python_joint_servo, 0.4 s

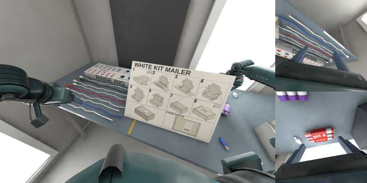R joints 90 78 -99 68 -106 60 -144, 487 -674 59, 31 -35 -88, 65 76 -7, 110. L joints 112 64 -104 133 -107 75 -114, 429 223 151, 49 -4 -87, 8 100 0, 83. Torso joints 333. Base. Camera 111 -16 449, 74 -15 -66, -19 -98 0
right.servo_j([1.570, 1.360, -1.733, 1.185, -1.851, 1.048, -2.519])
right.gripper.move(0.110)
left.servo_j([1.950, 1.125, -1.821, 2.319, -1.859, 1.304, -1.982])
left.gripper.move(0.083)
torso.move(0.333)
base.move(0.000, 0.000, 0.000)

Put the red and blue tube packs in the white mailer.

right.servo_j([1.507, 1.291, -1.767, 1.113, -1.912, 1.018, -2.494])
left.servo_j([1.950, 1.124, -1.821, 2.320, -1.859, 1.304, -1.981])
